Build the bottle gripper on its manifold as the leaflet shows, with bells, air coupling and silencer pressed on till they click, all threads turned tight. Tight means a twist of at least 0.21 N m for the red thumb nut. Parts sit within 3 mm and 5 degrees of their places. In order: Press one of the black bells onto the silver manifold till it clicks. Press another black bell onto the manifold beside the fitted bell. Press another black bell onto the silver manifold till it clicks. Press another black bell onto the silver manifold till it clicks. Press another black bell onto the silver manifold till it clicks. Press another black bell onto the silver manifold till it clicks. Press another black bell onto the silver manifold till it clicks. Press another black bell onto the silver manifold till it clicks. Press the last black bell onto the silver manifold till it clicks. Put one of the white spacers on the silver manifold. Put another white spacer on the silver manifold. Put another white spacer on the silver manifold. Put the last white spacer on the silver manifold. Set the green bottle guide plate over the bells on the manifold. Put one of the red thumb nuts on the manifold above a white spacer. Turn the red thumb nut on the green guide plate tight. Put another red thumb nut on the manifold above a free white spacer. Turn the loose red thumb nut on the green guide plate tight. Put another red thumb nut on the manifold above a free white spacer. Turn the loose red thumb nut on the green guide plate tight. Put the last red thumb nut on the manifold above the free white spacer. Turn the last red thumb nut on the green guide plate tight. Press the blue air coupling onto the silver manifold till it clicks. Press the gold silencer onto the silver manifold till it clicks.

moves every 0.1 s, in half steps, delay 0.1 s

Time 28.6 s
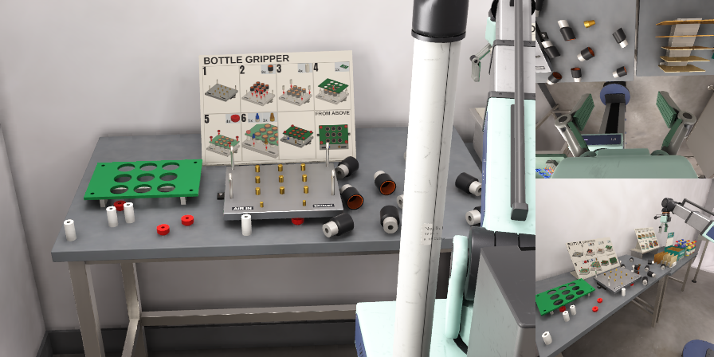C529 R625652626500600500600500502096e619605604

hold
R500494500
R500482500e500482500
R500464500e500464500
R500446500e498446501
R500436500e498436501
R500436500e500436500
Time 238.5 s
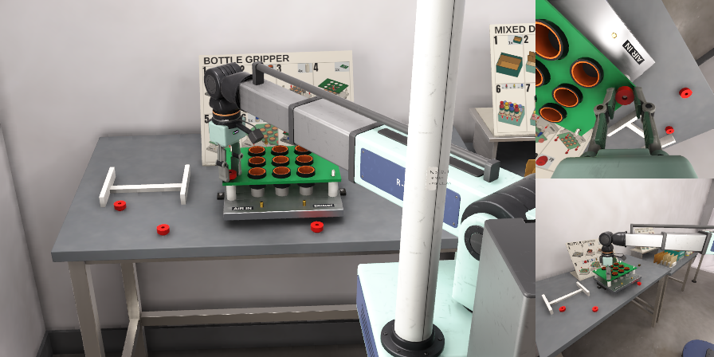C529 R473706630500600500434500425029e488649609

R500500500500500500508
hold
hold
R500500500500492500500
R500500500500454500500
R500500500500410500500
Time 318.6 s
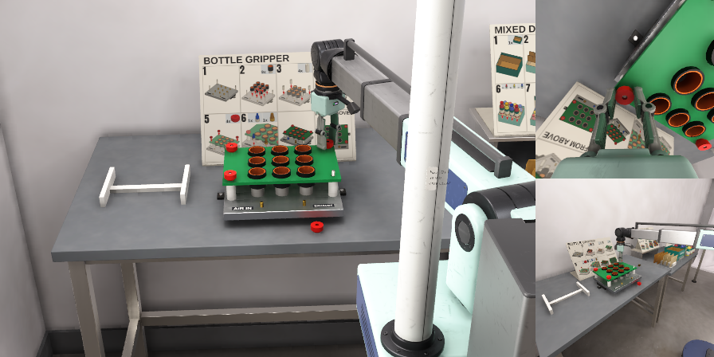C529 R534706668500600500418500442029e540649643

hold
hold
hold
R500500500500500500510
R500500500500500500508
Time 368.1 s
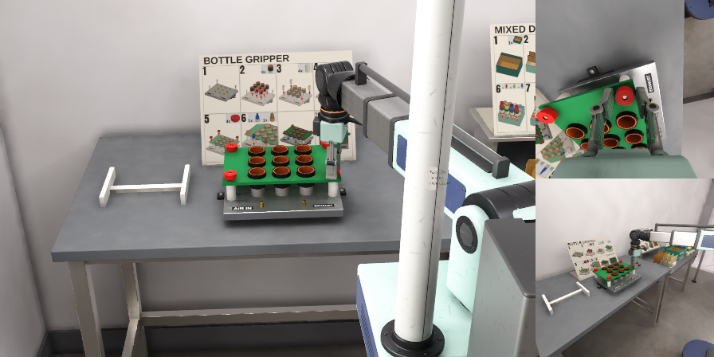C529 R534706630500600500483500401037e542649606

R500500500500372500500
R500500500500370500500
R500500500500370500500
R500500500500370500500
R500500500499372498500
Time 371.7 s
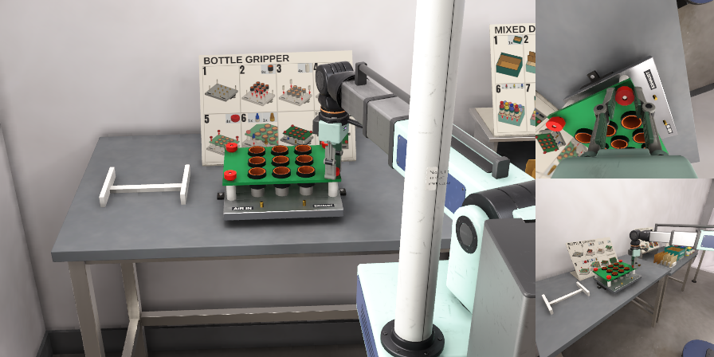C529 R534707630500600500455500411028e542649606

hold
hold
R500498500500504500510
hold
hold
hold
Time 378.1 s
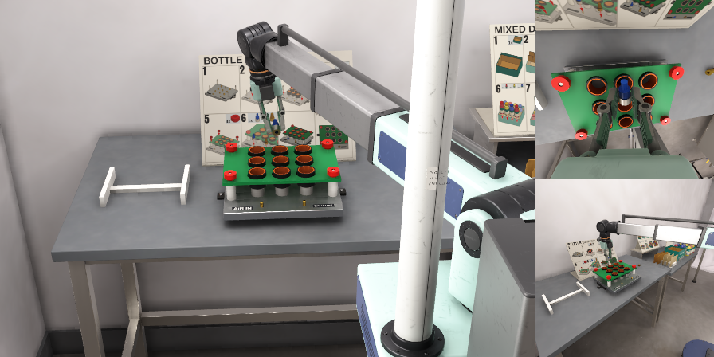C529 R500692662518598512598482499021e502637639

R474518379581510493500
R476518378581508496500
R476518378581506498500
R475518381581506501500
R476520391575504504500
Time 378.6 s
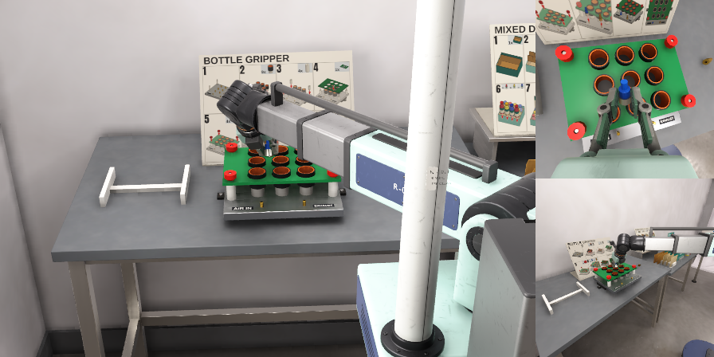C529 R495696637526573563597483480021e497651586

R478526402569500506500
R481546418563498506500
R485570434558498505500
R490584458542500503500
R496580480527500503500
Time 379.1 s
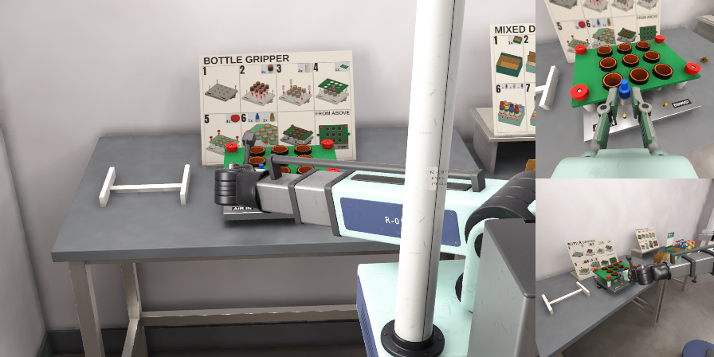C529 R491706618525535590597497475021e495676552

R498554494
R500528500
R500508500
hold
hold
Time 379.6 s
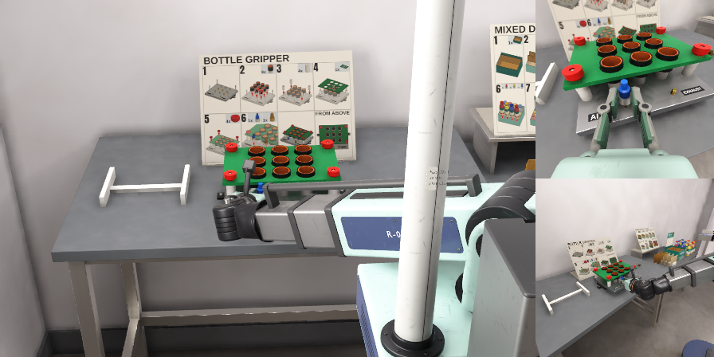C529 R490715616524528593597500475021e495690548

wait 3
R500506500
R502510499
R502514499
R502514499
R500510500
R500506500500500500500
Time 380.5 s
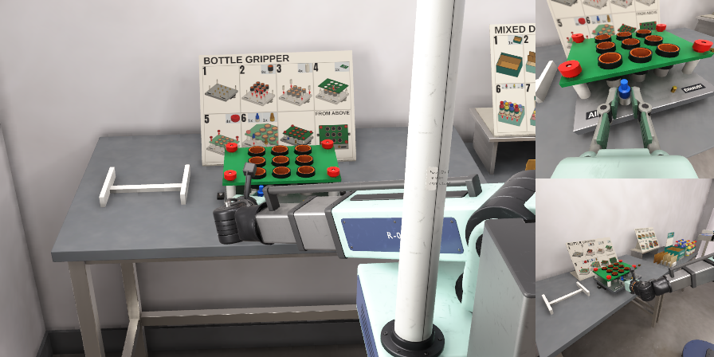C529 R491717616524528593597500475021e495692548

R500504500
hold
hold
R500510500
R500518500
R500524500
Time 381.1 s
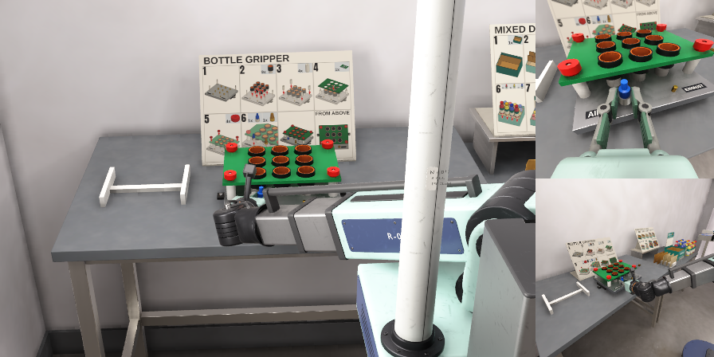C529 R491717616524527593597500475021e495693548

R500524500
R500522500
hold
hold
R500506500
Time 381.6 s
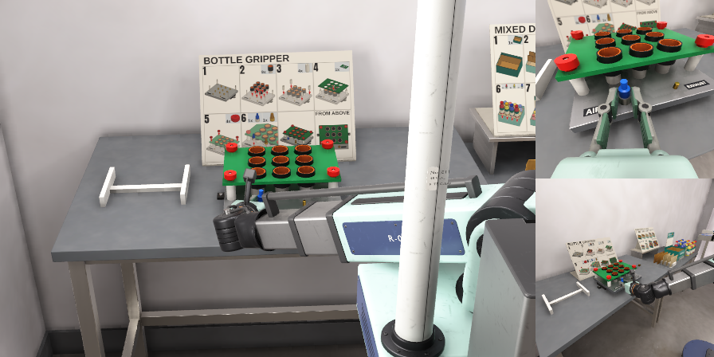C529 R491719616524526593597500475021e495695548

R500500500
R500498500
hold
hold
hold
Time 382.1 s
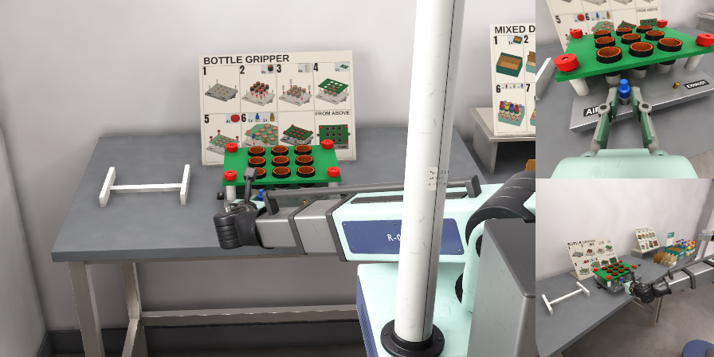C529 R491719616524528593597500475021e495694548

hold
hold
R500500500500500500510
R500500500500500500508
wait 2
R500498500
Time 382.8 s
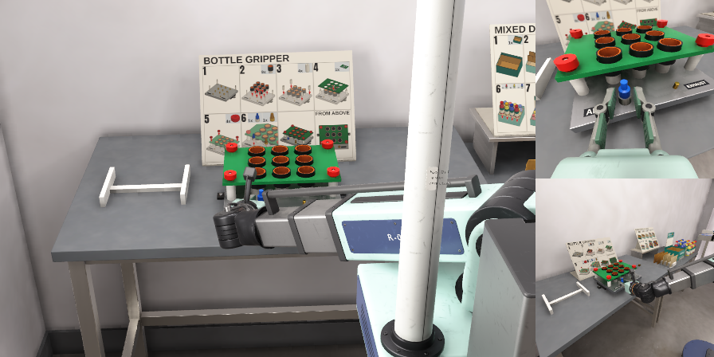C529 R491719616524528593597500475029e495694548

R499480493
R497458484
R496426480497498497500
R497400484492494494500
R505388493485490489500
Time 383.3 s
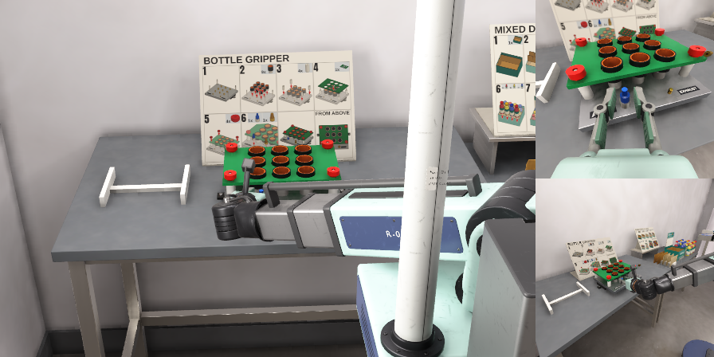C529 R490711614524529593597499475029e495689546

R517390504480484486500
R539414517473478481500
R560444530469474479503
R582474540465468475500
R599492546461464473504
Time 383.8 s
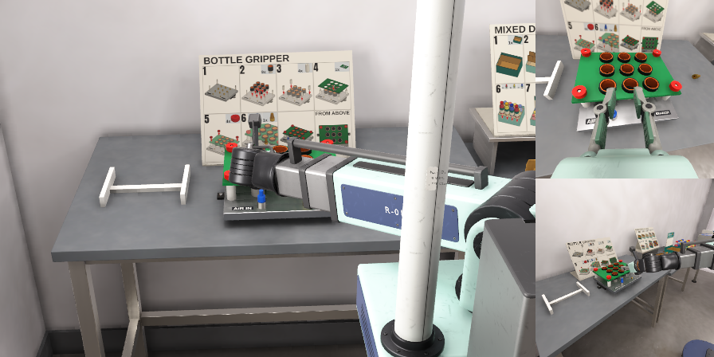C529 R497692616516544588598484491032e504665548

R610504550458458470500
R615510553458454470500
R617514555461450473500
R617514555461448476500
R618514553462446478500
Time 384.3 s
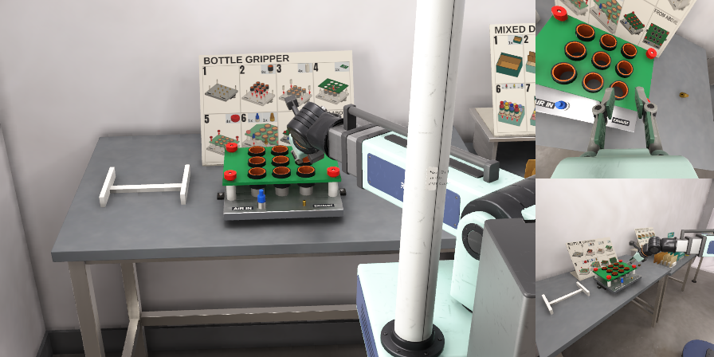C529 R521694627501568574590467529033e530654562

R617514555463442479503
R617512555466440482500
R617514555468438485504
R618512553470438489500
R618512553471436491500
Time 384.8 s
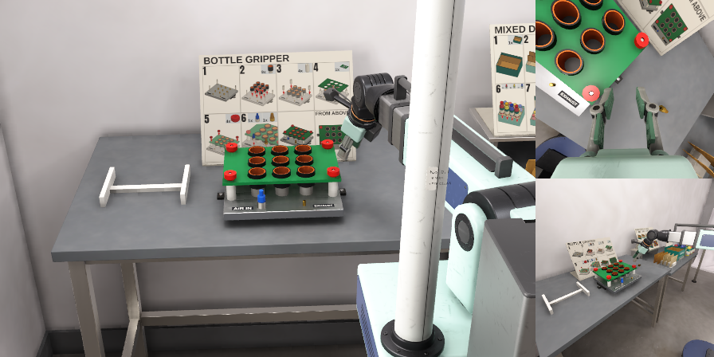C529 R547697639484585550563470571037e558648584

R618512553471434494500
R618514553473434497500
R618514553476434500500
R615514553477436504503
R606518548480440507500
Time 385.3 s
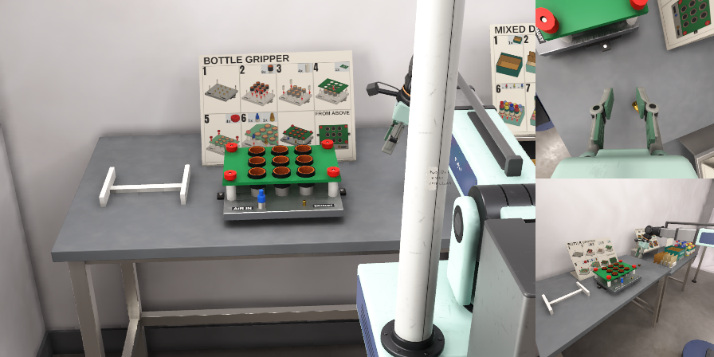C529 R573699650469593520521486597037e587647611

R592526542482446507500
R576552532485450508500
R558576524487456509500
R537584515491466508500
R518576508494478505500
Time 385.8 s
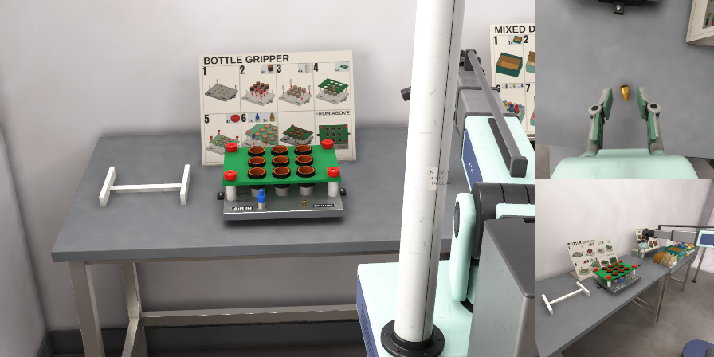C529 R590710658460592495483498599040e608654634

R504546502
R500522500
hold
hold
hold
hold
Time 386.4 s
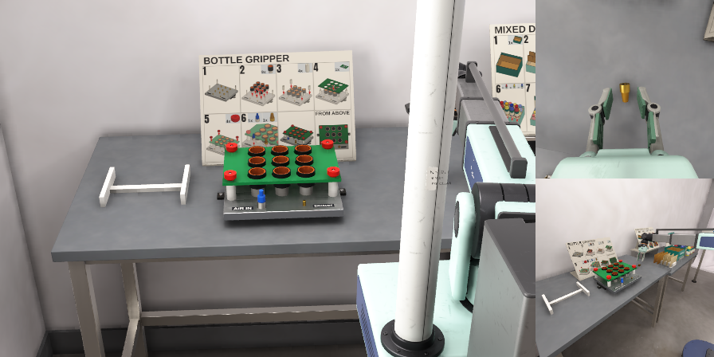C529 R592717658459591491476500597040e611663639

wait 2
R500516500
R499534498498498501500
R497552500
R497558500
R497548500
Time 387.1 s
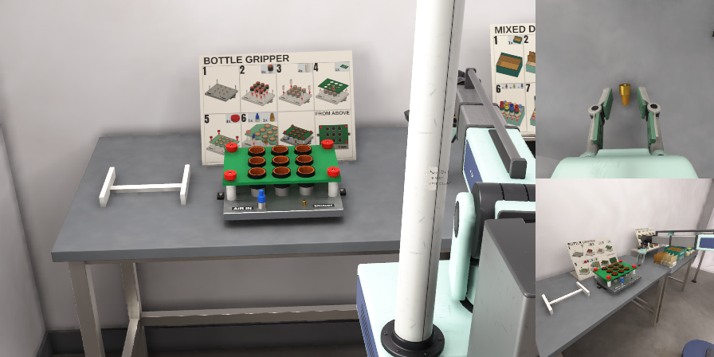C529 R591723658459590490476500597040e611668639

R500532500
R500514500
R500506500502500499470
hold
hold
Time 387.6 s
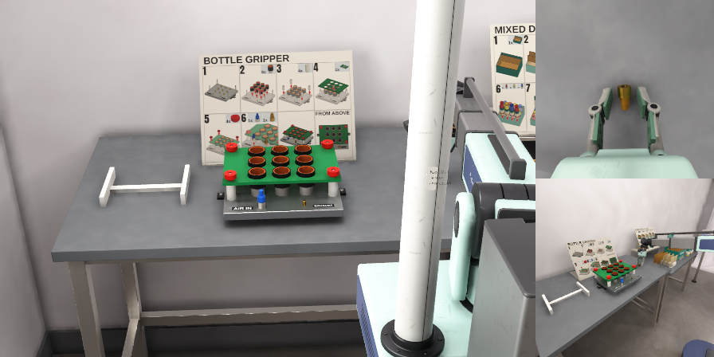C529 R591729658459591490476500597040e611673639

hold
hold
hold
R499496498
R492482494502498493500
R480464486508498482500
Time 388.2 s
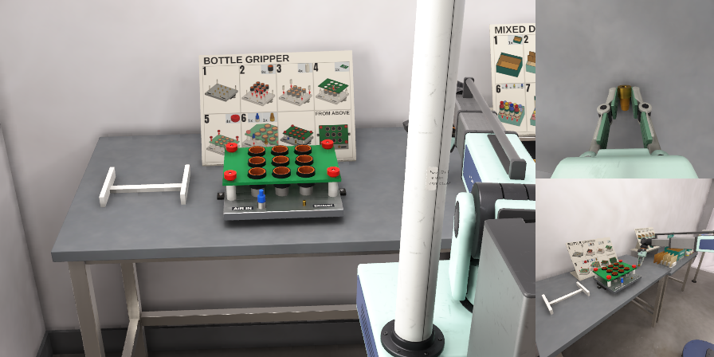C529 R591729658459591490476500597021e611673639

R455452473518494463500
R432448459528492447500
R414448447537488436500
R406448444541486432500
R403446441548482434500
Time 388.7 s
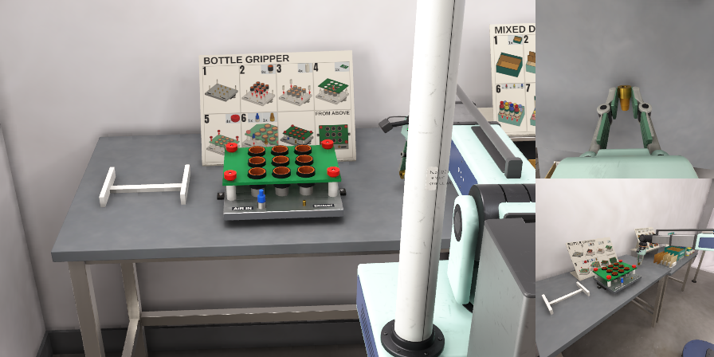C529 R581720652486599502470494595021e588661626

R402446442551478437500
R401444441555472441500
R399444442555468444500
R396442442557464450500
R393442442557458453500
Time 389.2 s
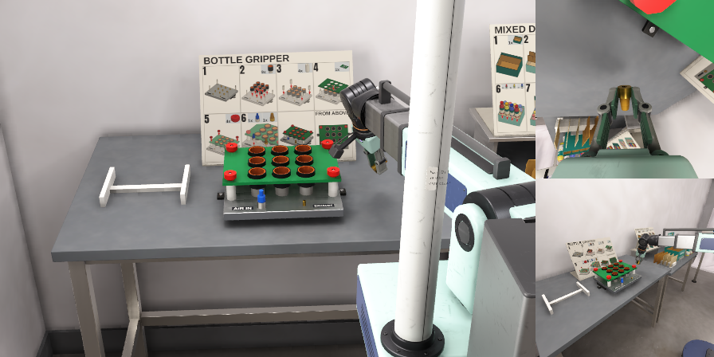C529 R560708640528587539448479583021e551657593

R393440442558454457500
R392442440557450458500
R392440440555448463500
R392444440550444467500
R398456443546444468500
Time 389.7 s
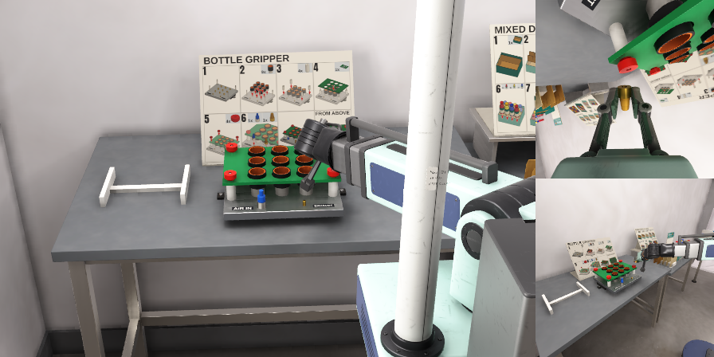C529 R536696627531551580417473549021e532663560

R407476448540448470500
R428512460529456472500
R448548471517464474500
R471586485506472473500
R488610495499480474500
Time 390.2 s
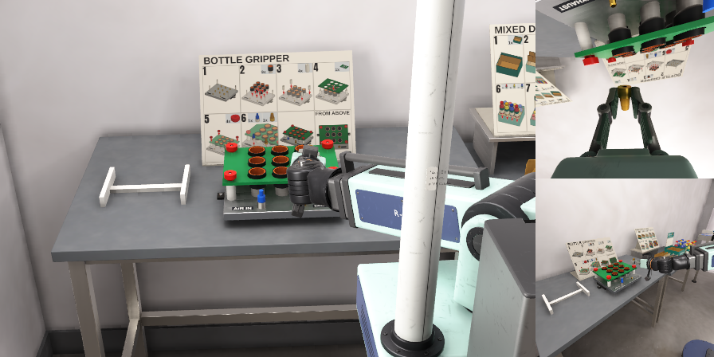C529 R518693617507523597402485510021e529673543

R497614500494486478500
R500600500494492484500
R502564499
hold
hold
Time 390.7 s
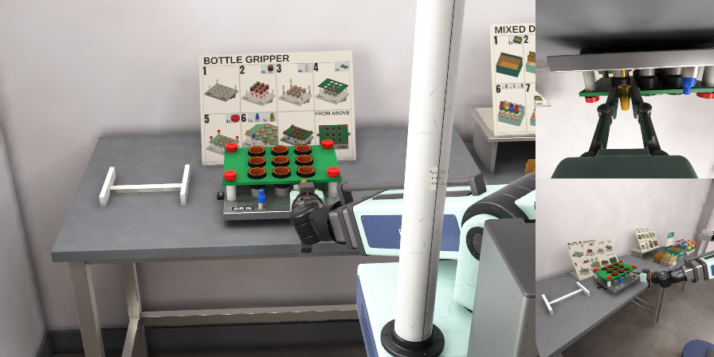C529 R516714616500523597400500499021e530690543

R500502500
hold
hold
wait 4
R500504500
R501510502
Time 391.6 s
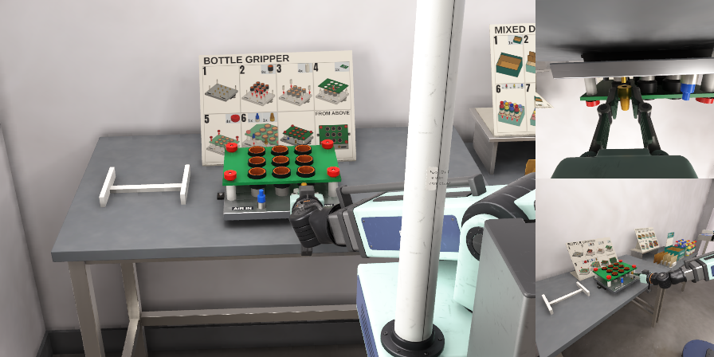C529 R516715616500524597400500500021e530691543

R501514502
R500514500
R500510500
hold
hold
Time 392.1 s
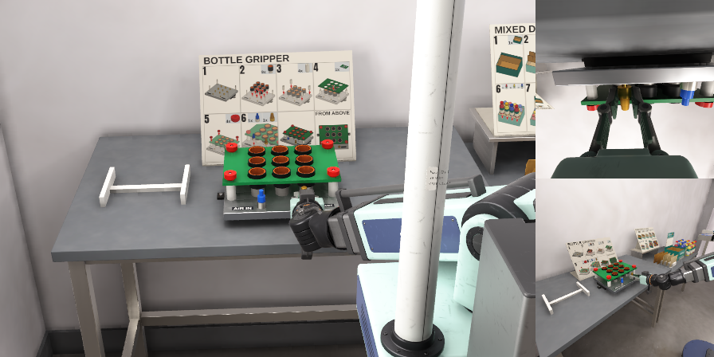C529 R516718616500524597400500500021e530693543

hold
R500508500
R500516500
R500522500
R500522500
hold
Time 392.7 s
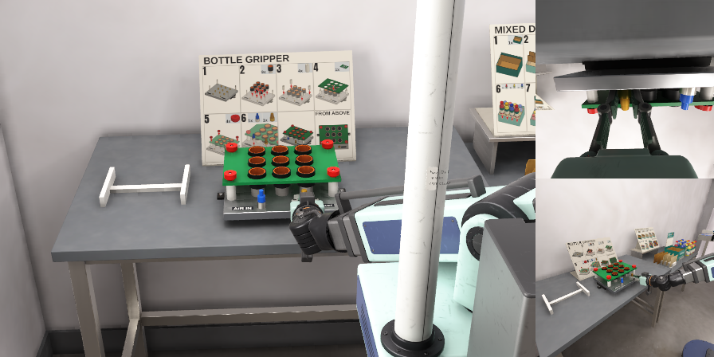C529 R516720616500524597400500500021e530695543

hold
hold
R500504500
R500496500
R500494500
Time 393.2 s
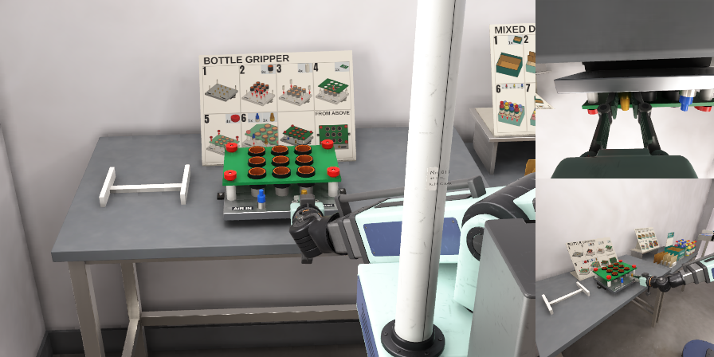C529 R516720616500523597400500500021e530696543

hold
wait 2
R500496500
R500498500501500502510
R500500500503500500508
hold
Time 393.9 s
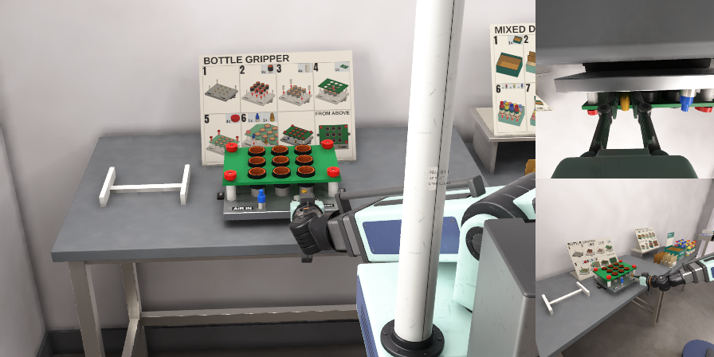C529 R516720616500525597400500500021e530694544

R500502500
R500498500
R501482492
R500458484497500500506
R500426482492504499500
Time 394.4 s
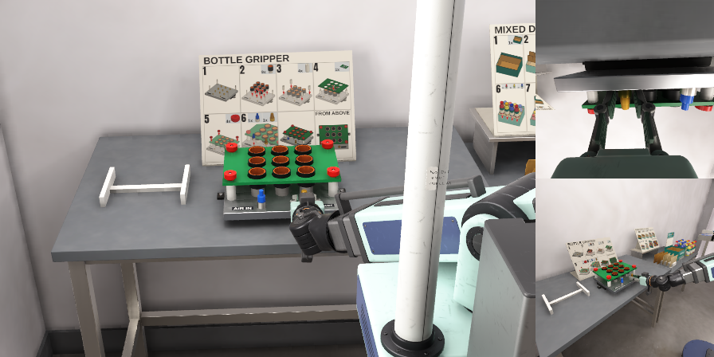C529 R516719616500524597400500500029e530694543

R501400483485508498512
R502386493473506497500
R501384502466502498506
R501386510460498500500
R498390513460496503500
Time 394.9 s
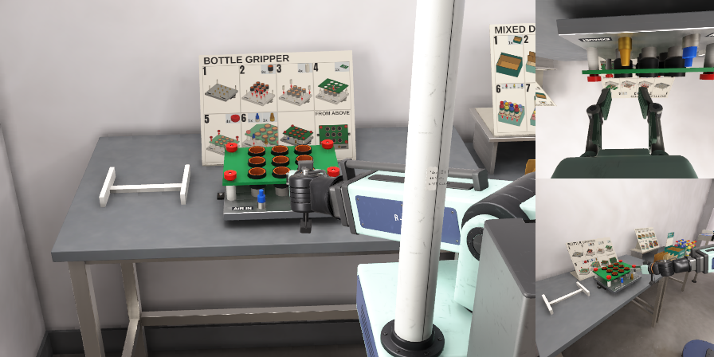C529 R517699613504537593400502503047e530671542

R496404511464494502503
R497422508470494502500
R497450505
R498474504491498502500
hold
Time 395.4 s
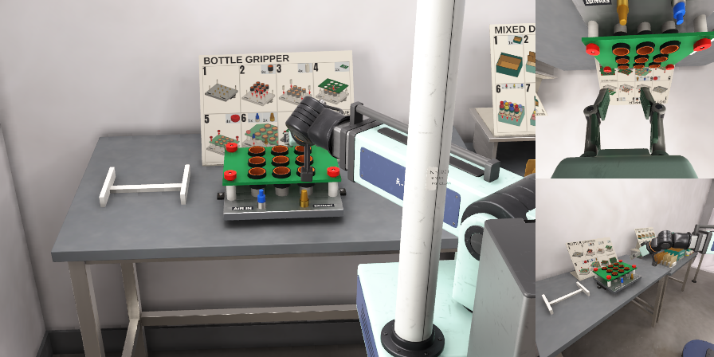C529 R516679616500559581400500500050e531646549

hold
hold
hold
hold
hold
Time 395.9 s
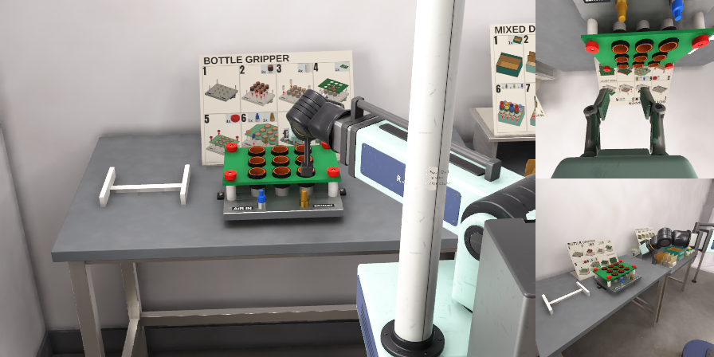C529 R516678616500560580400500500050e531645550

hold
hold
hold
hold
hold
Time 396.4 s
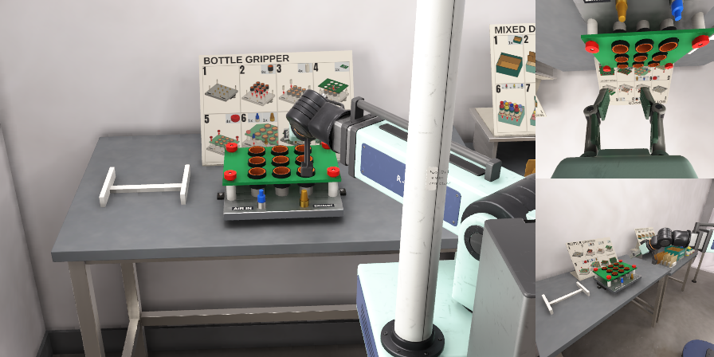C529 R516678616500560580400500500050e531645550

done
